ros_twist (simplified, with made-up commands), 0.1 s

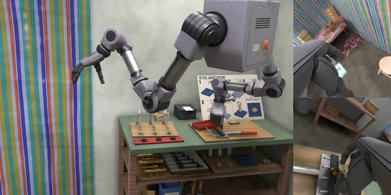R 234 -336 59, 0 0 -100, -47 88 0, 9, tips 16 29 108, 22 63 110, 5 43 74, -11 40 66, -27 38 60. L 507 353 383, 5 0 -100, -68 -73 -4, 96, tips 15 12 123, 26 -105 124, 5 -106 125, -16 -106 122, -40 -102 103. Base. Camera -596 1169 704, 65 -70 -28, -73 -69 3

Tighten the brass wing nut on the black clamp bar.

right_twist: {linear: {x: 0.000, y: 0.000, z: 0.000}, angular: {x: 0.00, y: 0.00, z: 0.00}}
right_gripper: {position: 0.010}
right_thumb: {thumb_x: 0.000, thumb_y: 0.000, thumb_z: 0.000}
right_index: {index_x: 0.000, index_y: 0.000, index_z: 0.000}
right_middle: {middle_x: 0.000, middle_y: 0.000, middle_z: 0.000}
right_ring: {ring_x: 0.000, ring_y: 0.000, ring_z: 0.000}
right_little: {little_x: 0.000, little_y: 0.000, little_z: 0.000}
left_twist: {linear: {x: 0.000, y: 0.000, z: 0.000}, angular: {x: 0.00, y: 0.00, z: 0.00}}
left_gripper: {position: 0.096}
left_thumb: {thumb_x: 0.000, thumb_y: 0.000, thumb_z: 0.000}
left_index: {index_x: 0.000, index_y: 0.000, index_z: 0.000}
left_middle: {middle_x: 0.000, middle_y: 0.000, middle_z: 0.000}
left_ring: {ring_x: 0.000, ring_y: 0.000, ring_z: 0.000}
left_little: {little_x: 0.000, little_y: 0.000, little_z: 0.000}
cmd_vel: {linear: {x: 0.000, y: 0.000}, angular: {z: 0.00}}
